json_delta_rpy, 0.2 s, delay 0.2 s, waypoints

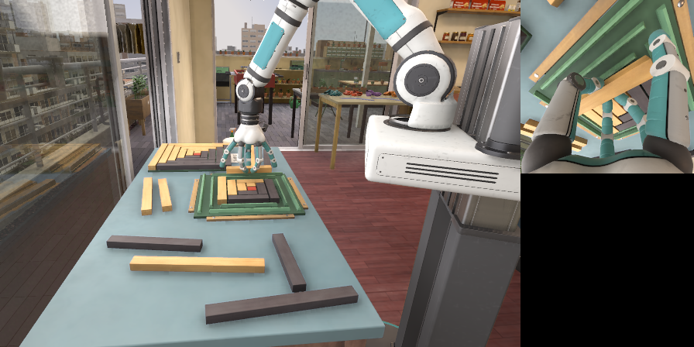R 520 -121 65, 0 0 -100, -39 92 0, 24, tips 0 -21 147, 89 -29 145, 12 16 146, -11 16 146, -89 -29 145. Base. Camera 193 819 424, 27 -89 -36, -95 -30 3

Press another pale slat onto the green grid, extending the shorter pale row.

{"arm": {"position": {"x": -0.7, "y": -8.5, "z": -19.3}, "rotation": {"roll": -0.1, "pitch": -0.1, "yaw": 1.3}, "grip": 0.06, "thumb": {"thumb_x": 0.0, "thumb_y": 17.3, "thumb_z": -9.4}, "index": {"index_x": 0.6, "index_y": 0.1, "index_z": -0.8}, "middle": {"middle_x": -0.9, "middle_y": -12.5, "middle_z": -5.4}, "ring": {"ring_x": 2.0, "ring_y": -14.6, "ring_z": -6.7}, "little": {"little_x": -0.3, "little_y": 0.2, "little_z": -0.2}}, "base": {"forward": -0.1, "left": 0.5, "turn_left": 0.0}}
